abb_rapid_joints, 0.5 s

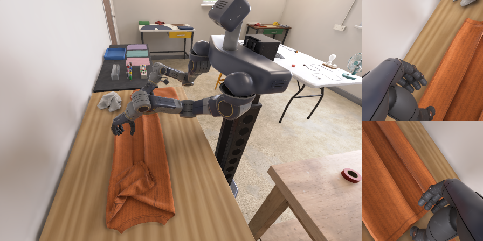R joints 85 49 -82 125 57 -80 0, 396 -227 902, 1 0 -100, 88 48 1, 40, tips 15 19 124, 21 74 126, 4 74 125, -13 75 122, -28 76 109. L joints -60 58 64 99 -29 -93 -48, 513 35 930, 0 0 -100, -85 52 0, 40, tips 15 -19 124, 21 -74 125, 4 -74 125, -12 -75 122, -27 -76 110. Torso joints 538. Base. Camera 411 699 1507, -20 -76 -62, -97 22 4
T_ROB_R: MoveAbsJ [84.6,48.9,-81.8,125.3,57.0,-80.5,0.4], vmax, fine, tool0;
T_ROB_R: g_MoveTo 39.8;
T_ROB_R: Set_thumb [14.7,19.4,124.4];
T_ROB_R: Set_index [21.3,74.4,125.7];
T_ROB_R: Set_middle [3.9,74.0,125.2];
T_ROB_R: Set_ring [-12.7,74.6,121.8];
T_ROB_R: Set_little [-27.9,76.4,109.4];
T_ROB_L: MoveAbsJ [-59.9,58.2,63.8,99.3,-29.2,-93.5,-47.5], vmax, fine, tool0;
T_ROB_L: g_MoveTo 39.8;
T_ROB_L: Set_thumb [14.8,-19.4,124.2];
T_ROB_L: Set_index [20.7,-74.2,125.4];
T_ROB_L: Set_middle [3.9,-74.2,125.4];
T_ROB_L: Set_ring [-12.2,-74.7,121.9];
T_ROB_L: Set_little [-27.5,-76.4,109.6];
Set_torso [538.3];
Set_base [0.0,0.0,0.0];

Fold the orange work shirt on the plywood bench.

T_ROB_R: MoveAbsJ [90.3,49.2,-83.8,125.5,65.6,-80.2,-12.9], vmax, fine, tool0;
T_ROB_R: Set_thumb [14.8,19.7,124.4];
T_ROB_R: Set_index [21.2,74.0,125.7];
T_ROB_R: Set_middle [3.9,73.6,125.1];
T_ROB_R: Set_ring [-12.7,74.1,121.7];
T_ROB_R: Set_little [-27.8,76.1,109.4];
T_ROB_L: MoveAbsJ [-61.1,62.7,60.1,80.3,-30.3,-83.5,-41.3], vmax, fine, tool0;
T_ROB_L: g_MoveTo 40.1;
T_ROB_L: Set_thumb [15.0,-19.3,124.2];
T_ROB_L: Set_index [20.6,-74.2,125.4];
T_ROB_L: Set_middle [3.9,-74.3,125.3];
T_ROB_L: Set_little [-27.4,-76.5,109.6];
Set_base [-0.1,0.0,0.0];
